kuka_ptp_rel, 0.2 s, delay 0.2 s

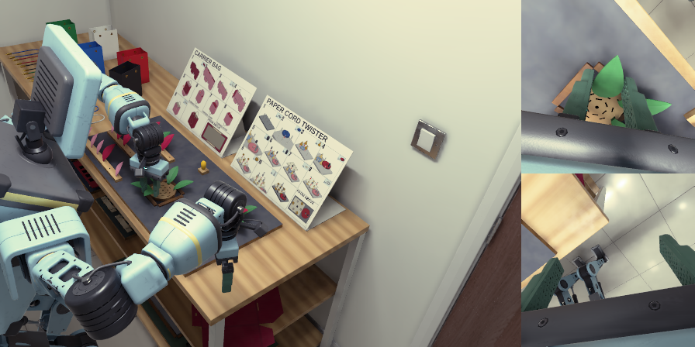R joints 30 116 19 103 118 -97 40, 420 -471 208, 0 0 -100, -35 -94 0, 110. L joints 151 14 -107 103 -65 76 115, 450 13 79, -3 1 -100, -56 83 2, 33. Torso joints 281. Base. Camera 14 -1089 1062, 50 62 -61, 82 -57 9

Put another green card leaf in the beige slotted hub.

L: PTP_REL {A1 -0.42, A2 -0.02, A3 -0.29, A4 -0.22, A5 -0.40, A6 -0.25, A7 -0.20}
L: GRIP(32.6)
